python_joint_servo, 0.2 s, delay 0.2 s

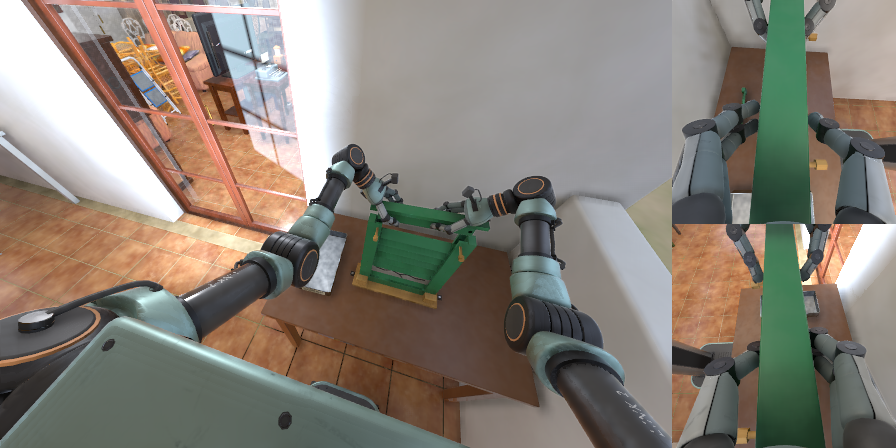R joints 48 8 54 54 -101 6, 644 -138 457, 0 74 -67, 100 0 0, 14, tips 0 -15 145, 12 17 146, -12 17 146. L joints 48 -10 53 38 -94 13, 643 -21 455, 0 -71 -71, -100 0 0, 52, tips 0 35 145, 12 -34 147, -12 -34 147. Torso joints 937. Base. Head 17 50. Camera 130 22 979, 61 19 -77, 29 -96 0
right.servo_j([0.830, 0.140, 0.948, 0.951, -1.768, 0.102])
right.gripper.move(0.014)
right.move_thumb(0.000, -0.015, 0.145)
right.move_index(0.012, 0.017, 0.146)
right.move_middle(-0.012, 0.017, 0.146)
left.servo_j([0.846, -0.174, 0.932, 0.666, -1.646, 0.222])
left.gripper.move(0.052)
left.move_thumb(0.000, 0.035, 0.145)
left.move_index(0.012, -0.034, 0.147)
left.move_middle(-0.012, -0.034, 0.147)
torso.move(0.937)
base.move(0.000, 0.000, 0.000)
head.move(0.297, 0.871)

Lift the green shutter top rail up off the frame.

right.servo_j([0.829, 0.140, 0.951, 0.954, -1.769, 0.103])
right.gripper.move(0.000)
right.move_thumb(0.000, 0.005, 0.135)
right.move_index(0.012, 0.000, 0.139)
right.move_middle(-0.012, 0.002, 0.140)
left.servo_j([0.846, -0.157, 0.971, 0.682, -1.683, 0.238])
left.gripper.move(0.054)
left.move_thumb(0.000, 0.036, 0.145)
left.move_index(0.012, -0.035, 0.146)
left.move_middle(-0.012, -0.035, 0.147)
